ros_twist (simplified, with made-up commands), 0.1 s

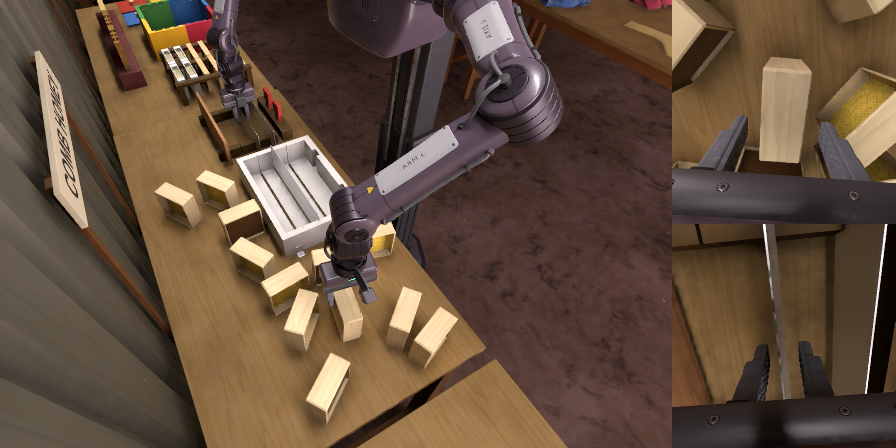R 278 -440 52, 0 1 -100, -99 11 0, 26. L 420 381 136, 1 0 -100, 95 -31 0, 65. Base. Camera 683 703 908, -37 -51 -78, -82 58 1

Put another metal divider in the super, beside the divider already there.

right_twist: {linear: {x: 0.000, y: 0.004, z: -0.002}, angular: {x: -0.02, y: -0.03, z: 0.00}}
right_gripper: {position: 0.000}
left_twist: {linear: {x: 0.000, y: 0.000, z: 0.000}, angular: {x: 0.00, y: 0.00, z: 0.00}}
left_gripper: {position: 0.065}
cmd_vel: {linear: {x: 0.000, y: 0.000}, angular: {z: 0.00}}
